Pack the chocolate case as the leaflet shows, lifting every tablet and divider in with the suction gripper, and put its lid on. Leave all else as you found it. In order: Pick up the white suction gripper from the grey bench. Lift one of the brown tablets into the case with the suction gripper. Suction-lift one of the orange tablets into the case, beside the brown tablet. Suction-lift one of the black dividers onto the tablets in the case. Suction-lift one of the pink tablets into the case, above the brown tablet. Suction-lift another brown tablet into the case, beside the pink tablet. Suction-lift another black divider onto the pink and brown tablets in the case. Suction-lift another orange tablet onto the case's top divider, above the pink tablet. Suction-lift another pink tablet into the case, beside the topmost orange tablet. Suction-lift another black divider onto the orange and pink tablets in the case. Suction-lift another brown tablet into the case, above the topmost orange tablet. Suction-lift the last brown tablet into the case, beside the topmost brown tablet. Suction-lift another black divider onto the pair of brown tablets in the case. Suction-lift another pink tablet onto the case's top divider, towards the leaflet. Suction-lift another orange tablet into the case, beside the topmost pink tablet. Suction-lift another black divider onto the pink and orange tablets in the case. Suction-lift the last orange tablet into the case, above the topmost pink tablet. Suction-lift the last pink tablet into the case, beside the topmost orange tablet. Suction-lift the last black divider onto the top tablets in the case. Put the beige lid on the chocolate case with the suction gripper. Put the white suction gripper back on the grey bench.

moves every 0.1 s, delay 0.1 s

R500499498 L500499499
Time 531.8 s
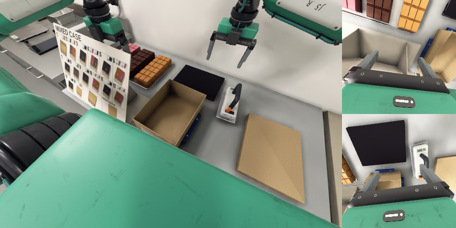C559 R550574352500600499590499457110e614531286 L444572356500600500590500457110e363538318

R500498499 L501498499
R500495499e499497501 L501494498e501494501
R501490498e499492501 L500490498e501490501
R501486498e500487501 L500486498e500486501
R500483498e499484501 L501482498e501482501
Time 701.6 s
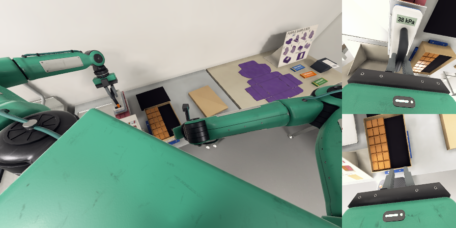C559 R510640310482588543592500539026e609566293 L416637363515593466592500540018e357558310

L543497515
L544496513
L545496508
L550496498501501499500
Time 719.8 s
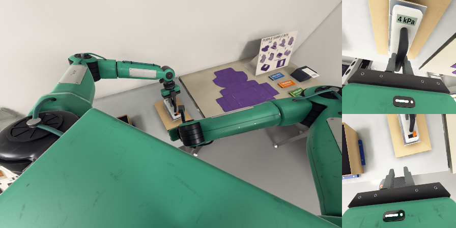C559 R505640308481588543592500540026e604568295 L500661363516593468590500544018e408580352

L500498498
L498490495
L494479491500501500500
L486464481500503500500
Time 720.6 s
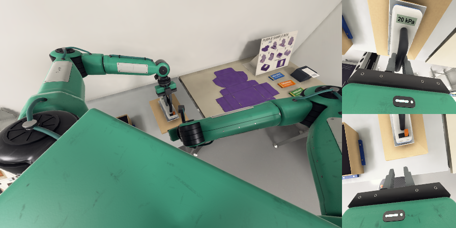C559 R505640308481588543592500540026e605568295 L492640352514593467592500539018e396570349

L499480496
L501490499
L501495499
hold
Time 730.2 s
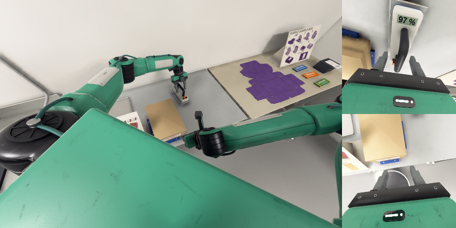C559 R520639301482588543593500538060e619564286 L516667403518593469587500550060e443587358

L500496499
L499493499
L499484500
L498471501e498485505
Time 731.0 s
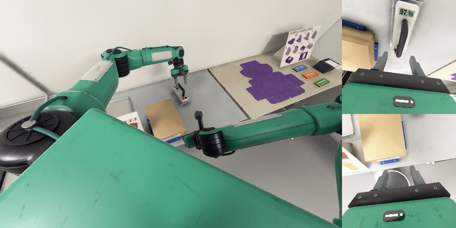C559 R520639301482588543593501538060e618564286 L516649401519593469587499550060e435576360

L517476454
L518480452
L515485460e498493501
L510490473
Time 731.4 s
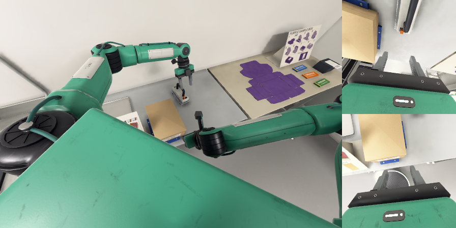C559 R520639301482588543593501538060e619564286 L523639383519593469587499550060e430573360

L506494485
hold
hold
L500499498
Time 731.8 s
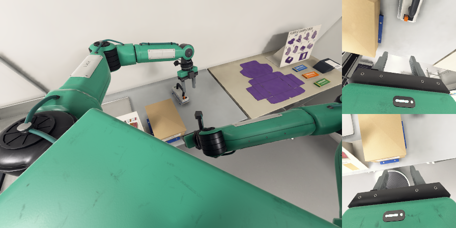C559 R520639301482588543593501538060e619564286 L526637378519593469587499550060e430572360

hold
hold
hold
hold
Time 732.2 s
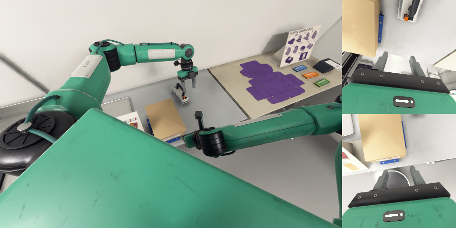C559 R520639301482588543593500537060e618564286 L526637378519593469587499550060e430572360

hold
hold
hold
hold
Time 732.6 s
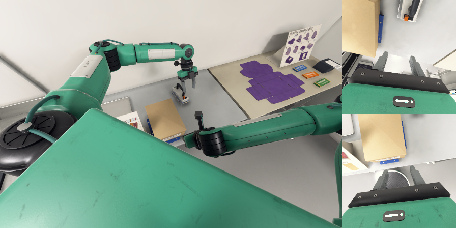C559 R520639301482588543593500537060e618564286 L526637378519593469587499550060e430572360

hold
hold
hold
hold
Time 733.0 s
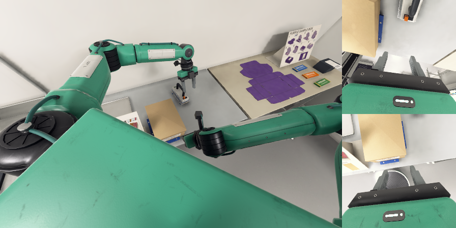C559 R520639301482588543593500537060e618564286 L526637378519593469587499550060e430572360

done
